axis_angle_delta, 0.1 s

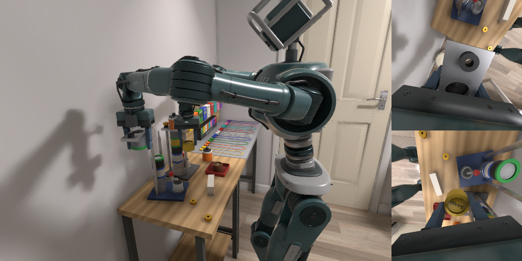R 431 -83 239, 0 -1 -100, 100 10 0, 55. L 532 200 338, 0 0 -100, -100 -4 0, 58. Base. Camera 209 846 608, 18 -93 -31, -98 -18 -5

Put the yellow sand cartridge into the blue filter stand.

right position: 3.8 3.5 0.2; rotation: 0.11 -0.22 -0.97 2.5; gripper: 4.0
left position: 0.0 0.0 0.1; gripper: 4.0
base: 0.0 0.0 0.0
